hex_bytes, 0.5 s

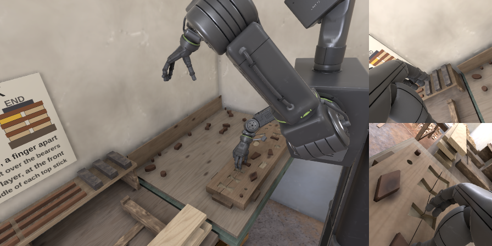R 211 755 895, -3 100 -2, -68 -4 -73, 49, tips 13 9 105, 20 70 105, 5 71 106, -9 34 56, -18 33 50. L -39 229 762, 0 100 0, 91 0 -42, 81, tips 13 10 103, 18 -89 104, 3 -90 105, -11 -90 102, -24 -88 86. Base. Camera 837, -5 47 88, 99 11 0

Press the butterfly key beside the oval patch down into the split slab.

80D82780380080080075C7F97F67FB80080080080080080080080080080080080080D8037FF800800800000800800800800800800800800800800800800800800800800800800
